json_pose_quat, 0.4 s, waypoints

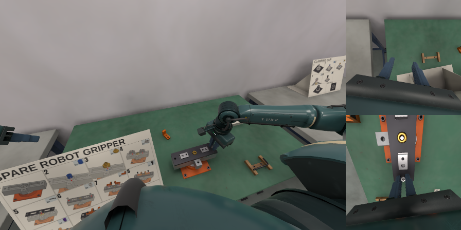R 333 -288 953, 0 0 -100, 98 19 0, 12. L 467 376 1104, 47 -15 -87, -30 -95 1, 48. Base. Head -17 43. Camera 109 -24 1421, 70 -22 -68, -29 -96 0
{"right": {"position": [0.333, -0.288, 0.953], "rotation": [0.001, -0.636, -0.771, -0.001], "gripper": 0.012}, "left": {"position": [0.467, 0.376, 1.104], "rotation": [0.042, 0.956, -0.144, 0.251], "gripper": 0.048}, "base": [0.000, 0.000, 0.000], "head": [-0.299, 0.749]}

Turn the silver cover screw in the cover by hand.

{"right": {"position": [0.333, -0.288, 0.954], "rotation": [0.002, -0.910, -0.415, 0.000], "gripper": 0.000}}
